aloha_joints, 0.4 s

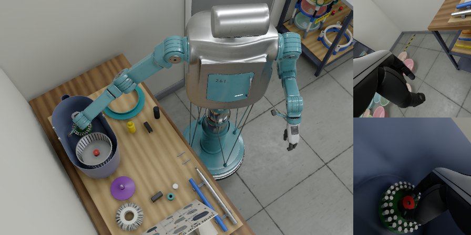R joints 0 47 27 42 11 -80 105, 125 -748 70, 5 4 -100, -85 -52 -6, 14, tips 12 26 124, 15 65 125, 7 44 63. L joints -19 14 3 138 6 -81 15, 319 280 188, 0 0 -100, -99 -13 0, 22, tips 15 -21 124, 15 -72 125, 6 -43 74. Torso joints 466. Base. Camera 979 -244 1775, -46 0 -89, 3 100 -2
[-0.328, 0.248, 0.054, 2.413, 0.101, -1.419, 0.270, 0.23, 0.015, -0.021, 0.124, 0.015, -0.072, 0.125, 0.006, -0.043, 0.074, 0.001, 0.829, 0.471, 0.740, 0.187, -1.392, 1.831, 0.15, 0.012, 0.026, 0.124, 0.015, 0.065, 0.125, 0.007, 0.044, 0.063, 0.466, 0.000, 0.000, 0.000]

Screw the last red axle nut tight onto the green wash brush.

[-0.328, 0.248, 0.054, 2.413, 0.101, -1.419, 0.270, 0.23, 0.015, -0.021, 0.124, 0.015, -0.073, 0.125, 0.006, -0.043, 0.074, -0.124, 0.809, 0.496, 0.884, 0.210, -1.349, 1.744, 0.18, 0.012, 0.024, 0.124, 0.016, 0.066, 0.125, 0.007, 0.044, 0.065, 0.466, 0.000, 0.000, 0.000]
